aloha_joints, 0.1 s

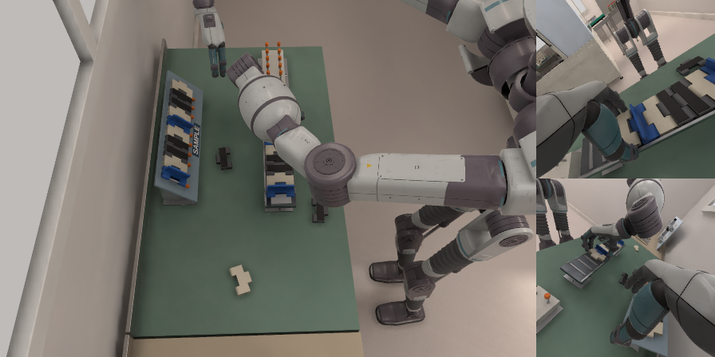R joints 103 48 -106 51 137 -85 -101, 764 -455 204, -1 0 -100, -13 99 0, 94, tips 21 0 153, 30 115 155, 6 115 155. L joints 88 -7 -93 60 109 -94 -112, 575 -255 97, 8 0 -100, 100 2 8, 76, tips 21 -10 153, 30 -106 155, 6 -107 154. Torso joints 548. Base. Camera 649 669 1282, -3 -53 -85, -100 3 1
[1.533, -0.122, -1.629, 1.046, 1.903, -1.635, -1.950, 0.64, 0.021, -0.010, 0.153, 0.030, -0.106, 0.155, 0.006, -0.107, 0.154, 1.794, 0.838, -1.857, 0.889, 2.397, -1.475, -1.765, 0.79, 0.021, 0.000, 0.153, 0.030, 0.115, 0.155, 0.006, 0.115, 0.155, 0.548, 0.000, 0.000, 0.000]

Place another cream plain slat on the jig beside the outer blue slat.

[1.530, -0.123, -1.629, 1.045, 1.900, -1.633, -1.951, 0.51, 0.022, -0.037, 0.150, 0.029, -0.089, 0.154, 0.006, -0.097, 0.153, 1.794, 0.839, -1.857, 0.890, 2.397, -1.475, -1.765, 0.79, 0.021, 0.000, 0.153, 0.030, 0.114, 0.155, 0.006, 0.116, 0.155, 0.548, 0.000, 0.000, 0.000]
